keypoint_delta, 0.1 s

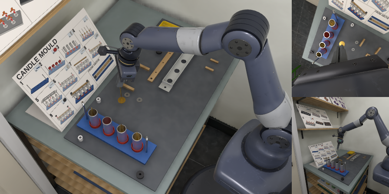R -83 927 683, -25 97 -6, -22 0 98, 2. Base. Camera 1166, 1 83 56, 100 -1 0

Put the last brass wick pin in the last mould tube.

R471500459501500499500500490 B500500500
